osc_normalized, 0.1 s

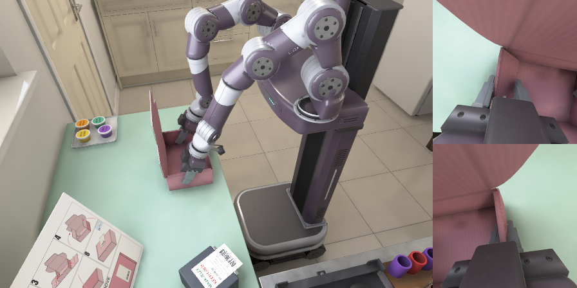R 469 -102 26, 55 0 -83, -1 -100 0, 14. L 467 122 48, 42 -6 -91, -2 -100 6, 44. Base. Camera 475 818 833, -13 -72 -68, -98 20 -3

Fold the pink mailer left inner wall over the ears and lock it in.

[0.000, 0.000, 0.000, 0.000, 0.000, 0.000, 0.79, 0.015, -0.006, 0.015, -0.041, -0.121, 0.008, 0.08, 0.000, 0.000, 0.000]
